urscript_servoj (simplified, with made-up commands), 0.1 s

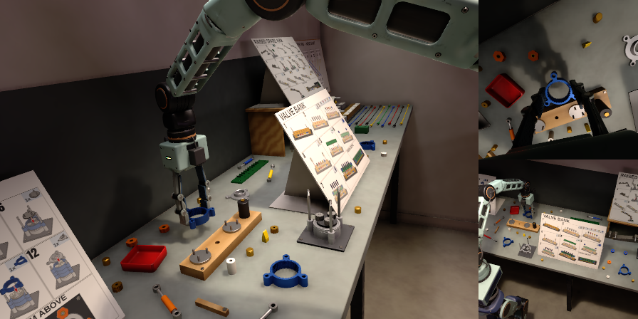R joints -8 59 -24 68 25 58 -9, 659 -53 64, 1 0 -100, -16 -99 0, 58. Torso joints 391. Base. Camera 181 474 411, 50 -80 -31, -86 -49 -12
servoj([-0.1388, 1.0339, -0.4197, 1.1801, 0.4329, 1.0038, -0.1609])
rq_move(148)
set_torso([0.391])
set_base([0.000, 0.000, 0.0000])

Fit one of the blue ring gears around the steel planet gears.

servoj([-0.1674, 0.9062, -0.4632, 1.3214, 0.4330, 1.0105, -0.2252])
rq_move(166)
set_base([0.000, 0.000, 0.0002])
